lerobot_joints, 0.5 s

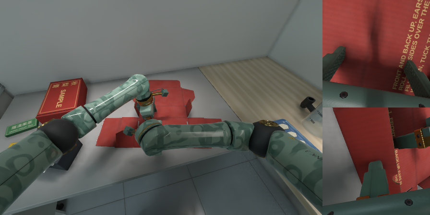R joints 65 10 -89 106 68 -118 42, 432 21 50, 50 0 -87, 87 -1 50, 0. L joints 63 9 -61 62 91 -99 -17, 554 35 17, 0 -23 -97, -100 1 0, 100. Torso joints 332. Base. Head 0 48. Camera 145 0 547, 67 0 -74, 0 -100 0
{"right_j1.pos": 64.7, "right_j2.pos": 10.2, "right_j3.pos": -88.9, "right_j4.pos": 106.4, "right_j5.pos": 68.3, "right_j6.pos": -118.4, "right_j7.pos": 42.5, "right_grip.pos": 0, "left_j1.pos": 63.3, "left_j2.pos": 9.1, "left_j3.pos": -61.1, "left_j4.pos": 62.0, "left_j5.pos": 90.8, "left_j6.pos": -99.2, "left_j7.pos": -17.3, "left_grip.pos": 90, "t1.pos": 332.0, "forward.pos": 0.0, "left.pos": 0.0, "turn_left.pos": 0.0, "pan.pos": 0.0, "tilt.pos": 47.9}

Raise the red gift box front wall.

{"right_j1.pos": 66.5, "right_j2.pos": 16.6, "right_j3.pos": -85.2, "right_j4.pos": 118.6, "right_j5.pos": 90.0, "right_j6.pos": -125.6, "right_j7.pos": 50.4, "right_grip.pos": 0, "left_j1.pos": 62.9, "left_j2.pos": 8.7, "left_j3.pos": -61.2, "left_j4.pos": 60.9, "left_j5.pos": 90.3, "left_j6.pos": -98.4, "left_j7.pos": -18.0, "left_grip.pos": 91, "t1.pos": 331.5, "forward.pos": 0.0, "left.pos": 0.0, "turn_left.pos": 0.0, "pan.pos": 0.0, "tilt.pos": 47.9}
